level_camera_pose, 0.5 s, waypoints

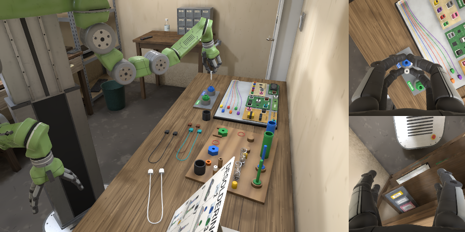R -414 633 556, 0 100 0, 78 0 63, 126, tips 18 -74 147, 18 74 147, -18 74 147, -18 -74 147. L 207 465 1277, 26 94 21, 62 0 -78, 0, tips 18 6 145, 18 -8 145, -18 -12 146, -18 13 146. Base. Camera 1427, -1 51 86, 100 3 0
R396658389500600500578500563126t500500500i500500500m500500500r500500500 L552616569526594521562500422000t500500500i500500500m500500500r500500500 B500500500

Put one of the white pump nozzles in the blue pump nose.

L552624570527594521562500422000t500493496i500510495m500517492r500484493
